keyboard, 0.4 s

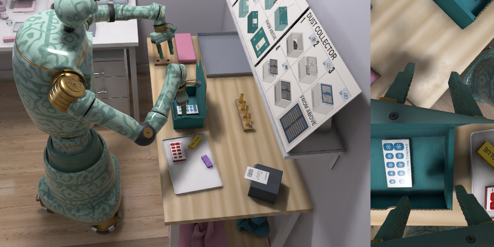R 38 1235 1205, 14 99 5, 33 0 -95, 65. L -39 1195 1529, 23 92 -30, -79 0 -61, 50. Base. Camera 1348, 3 74 67, 100 -4 0

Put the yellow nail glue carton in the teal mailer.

R> d9 s69 q15
